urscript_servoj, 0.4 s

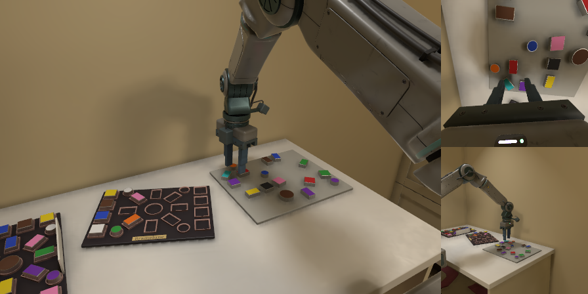R joints -6 54 -17 80 19 49 61, 665 -43 51, 0 2 -100, -98 -21 0, 43. Torso joints 538. Base. Camera 31 319 469, 80 -40 -45, -45 -89 -1
servoj([-0.1007, 0.9469, -0.2893, 1.3988, 0.3351, 0.8507, 1.0640])
rq_move(156)
set_torso([0.538])
set_base([0.000, 0.000, 0.0000])

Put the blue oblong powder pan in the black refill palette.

servoj([0.0404, 1.0443, -0.3441, 1.2107, 0.3851, 0.9545, 1.1643])
set_base([0.000, 0.000, -0.0001])
